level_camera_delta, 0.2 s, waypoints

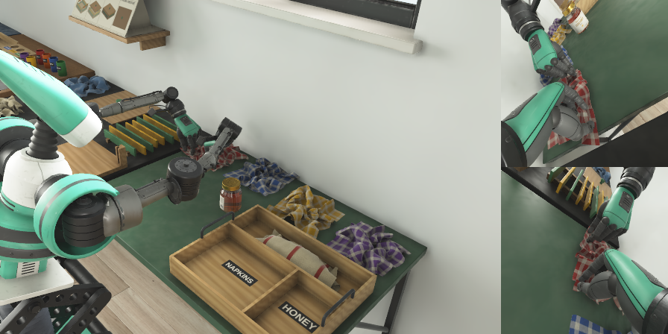R -100 873 1438, 4 100 3, -55 0 84, 0, tips 14 39 125, 16 53 126, 7 45 63, -10 43 56, -22 42 51. L -200 873 1540, 6 100 5, -72 1 70, 14, tips 15 -26 124, 15 -67 125, 6 -43 72, -10 -40 65, -21 -39 58. Base. Camera 888, 2 52 85, 100 -5 0

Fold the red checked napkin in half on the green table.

R501504501500500500500t503520492i504480492m500500500r500500500l501500500 L501503501500500500499t500499499i500500500m500500500r500500500l501500499 B500500500
